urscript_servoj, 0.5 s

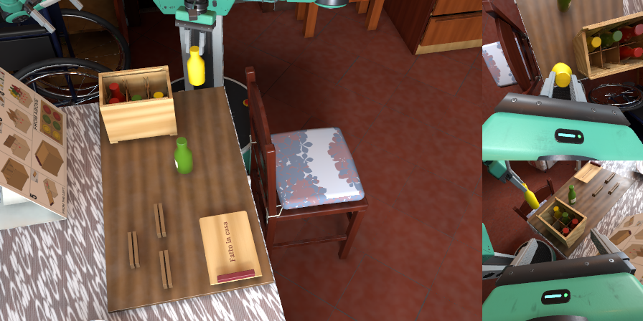R joints 26 64 19 125 -66 94 -13, 427 -343 377, 35 68 -64, 88 -48 -2, 110. L joints 110 26 -90 125 -86 86 87, 437 25 277, 26 -6 -96, -22 -98 0, 30. Torso joints 565. Base. Camera 1630 156 1281, -61 1 -79, -1 100 2
servoj([0.4523, 1.1217, 0.3389, 2.1809, -1.1586, 1.6342, -0.2241]) # right
rq_move(0) # right
servoj([1.9201, 0.4559, -1.5680, 2.1866, -1.5008, 1.4978, 1.5233]) # left
rq_move(186) # left
set_torso([0.565])
set_base([0.000, 0.000, 0.0000])

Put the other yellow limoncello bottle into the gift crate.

servoj([0.4498, 1.1201, 0.3411, 2.1827, -1.1595, 1.6343, -0.2242]) # right
servoj([2.0089, 0.2092, -1.5554, 1.8945, -1.4157, 1.5834, 1.7660]) # left
rq_move(252) # left
set_torso([0.566])
